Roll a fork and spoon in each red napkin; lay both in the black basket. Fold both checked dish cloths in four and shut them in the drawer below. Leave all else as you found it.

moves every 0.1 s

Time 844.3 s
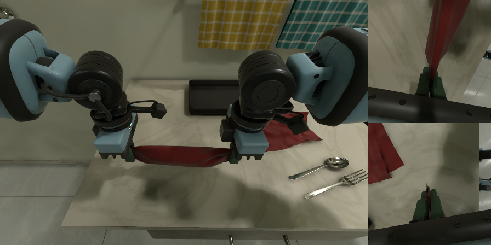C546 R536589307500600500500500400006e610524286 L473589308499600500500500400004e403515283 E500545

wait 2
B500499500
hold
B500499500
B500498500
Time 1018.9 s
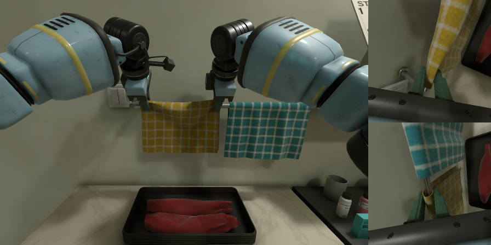C516 R530522383500576565501565424019e566516288 L474522382499576565501565424019e440514286 E500515

R500496498 L500496497
hold
R501498499 L500499499500500500497
hold
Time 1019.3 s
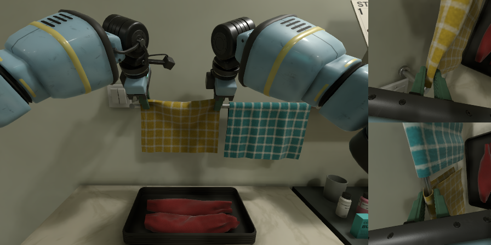C516 R530521382500576565501565424019e566515288 L474521381499576566501566424017e440514286 E500515

L499501501500500500497
L499501501
hold
R500500501 L500502502500500500497
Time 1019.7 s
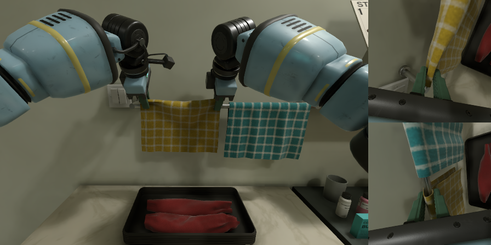C516 R530521382500576565501565424019e567515288 L474520381499575566501566425014e440514286 E500515

hold
hold
hold
R500499500501500500491 L500502502500500500493
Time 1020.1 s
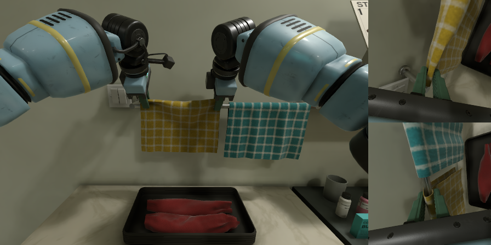C516 R530521382500576566501566424019e566515288 L474520381499576566501566424012e440514286 E500515

R500499500501500500491 L500502501500500500493
R500499500500500500491 L500503502500500500495
R500498499 L499502502500500500495
L499502502500500500495
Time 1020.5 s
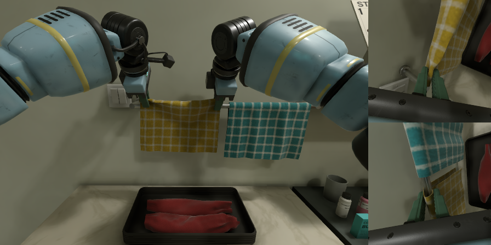C516 R530521382500575566501566425018e567515288 L474520381499576566500566424010e439513286 E500515

hold
hold
hold
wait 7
R500497499 L500502502
